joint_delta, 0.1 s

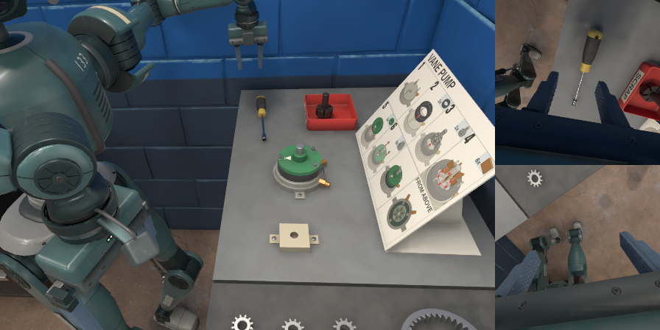R joints -28 138 38 121 -53 70 -128, 365 -210 245, 0 0 -100, 0 -100 0, 110. L joints 97 115 -87 111 90 -99 -71, 233 562 174, 1 1 -100, 92 40 1, 52. Torso joints 428. Base. Camera 618 -360 636, -31 69 -66, 93 37 -6

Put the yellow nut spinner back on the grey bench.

R498500499501498498501500 L507499512504507479504500 T501 B500500500
